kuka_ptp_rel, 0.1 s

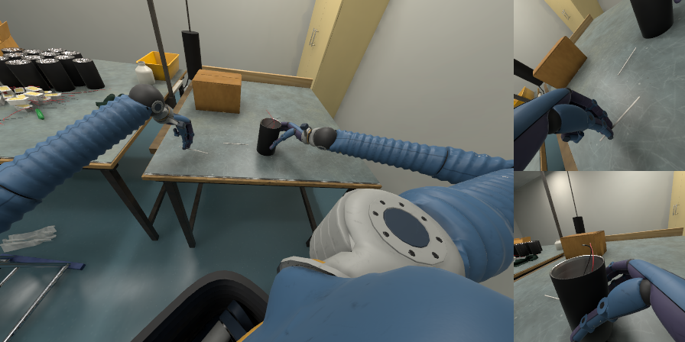R joints 100 123 -107 129 -142 11 -76, 471 -637 70, 64 52 -57, 70 -70 15, 92, tips 15 -15 141, 23 93 142, 6 90 142, -11 85 137. L joints 82 0 -72 86 62 -71 17, 681 -334 50, -4 2 -100, -43 90 3, 0, tips 15 -34 144, 24 -46 142, 6 -45 142, -9 -33 66. Torso joints 223. Camera 120 -71 504, 41 -58 -70, -74 -66 12

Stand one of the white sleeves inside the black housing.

R: GRIP(77.1)
L: PTP_REL {A1 0.08, A2 -0.01, A3 0.08, A4 0.02, A5 0.06, A6 -0.10, A7 0.00}
L: GRIP(0.1)
